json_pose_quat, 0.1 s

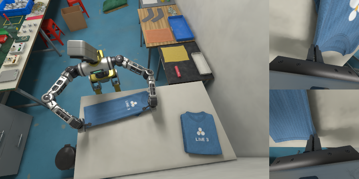R 499 -230 842, -10 0 -100, 100 0 -10, 4. L 494 392 840, -11 -1 -99, -99 -1 11, 4. Base. Camera 868 181 1981, -47 9 -88, 27 96 -4
{"right": {"position": [0.499, -0.230, 0.842], "rotation": [0.036, -0.706, -0.707, 0.034], "gripper": 0.004}, "left": {"position": [0.494, 0.392, 0.840], "rotation": [0.040, 0.709, -0.704, -0.036], "gripper": 0.004}, "base": [0.000, 0.000, 0.000]}

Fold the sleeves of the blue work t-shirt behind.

{"right": {"position": [0.516, -0.229, 0.830], "rotation": [0.045, -0.705, -0.706, 0.045], "gripper": 0.000}, "left": {"position": [0.512, 0.391, 0.827], "rotation": [0.046, 0.708, -0.703, -0.043], "gripper": 0.000}}
